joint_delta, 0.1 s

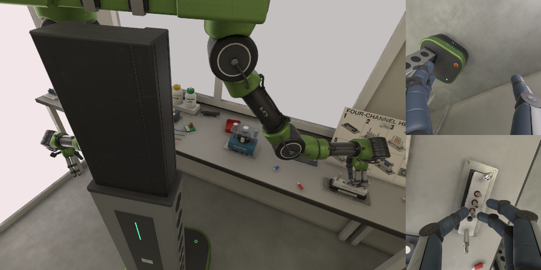R joints 78 32 59 34 -79 88, 257 -820 930, -8 -21 -97, -99 -11 10, 20, tips 0 -16 144, 12 30 146, -12 13 145. L joints 80 -1 77 33 -66 122, 195 548 765, -4 -24 -97, 87 47 -15, 126, tips 0 75 145, 12 -74 147, -12 -74 147. Torso joints 744. Base. Camera -487 -251 1663, 77 13 -63, 19 -98 4

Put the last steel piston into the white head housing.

R500500500500500500501t500500501i500500500m500502501 B500500500
